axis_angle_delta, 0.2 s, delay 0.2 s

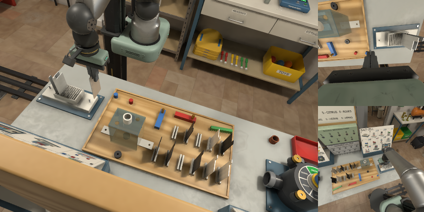R -1 -457 198, 3 0 -100, -100 1 -3, 1. Base. Camera 296 -895 757, -7 59 -81, 95 28 13

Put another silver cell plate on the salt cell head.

position: -9.7 0.2 -1.0; rotation: -0.15 0.97 -0.17 0.2; gripper: 0.0
base: 0.0 0.0 0.0
